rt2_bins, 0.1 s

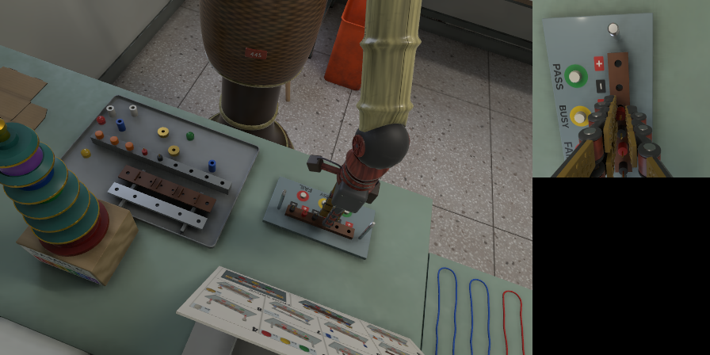R 667 209 59, -1 0 -100, 96 -27 -1, 9. Base. Camera 1016 -1 743, -53 8 -84, -6 99 13

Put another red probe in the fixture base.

0 128 128 127 128 128 128 255 128 128 128
